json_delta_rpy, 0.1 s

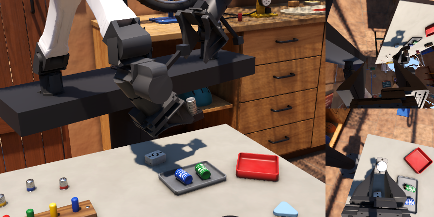R 466 -151 89, 1 59 -81, 100 -6 -3, 28. L 327 4 177, 3 -73 -68, 100 1 3, 75. Camera 1123 -700 428, -75 56 -35, 60 80 -3

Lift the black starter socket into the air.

{"right": {"position": {"x": -2.2, "y": 5.2, "z": 5.0}, "rotation": {"roll": 3.0, "pitch": -0.3, "yaw": 2.4}, "grip": 0.23}, "left": {"position": {"x": 19.0, "y": -9.5, "z": 6.7}, "rotation": {"roll": -3.6, "pitch": 1.9, "yaw": -0.4}, "grip": 0.85}}
